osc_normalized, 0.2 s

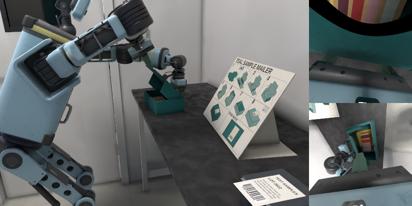R 473 -45 1060, 43 8 -90, -90 5 -43, 0. L 631 10 854, -6 -1 -100, 1 100 -1, 104. Base. Camera 169 -1157 1235, 26 92 -30, 96 -29 -5

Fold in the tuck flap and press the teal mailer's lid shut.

[-0.025, -0.004, -0.063, -0.002, -0.016, -0.001, 1.00, 0.001, 0.001, -0.003, 0.000, 0.005, 0.003, -0.88, 0.000, 0.000, 0.000]
